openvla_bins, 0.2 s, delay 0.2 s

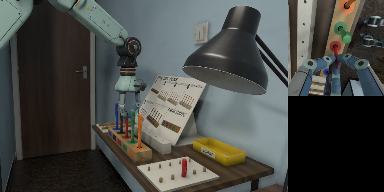R -65 71 835, -3 99 13, -98 -1 -19, 6, tips 0 -10 147, 10 6 148, -11 6 147. Base. Camera 309, 2 -99 -13

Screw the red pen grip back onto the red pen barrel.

128 128 128 128 147 131 0 128 128 128 128 128 128 128 128 128 128 128 128
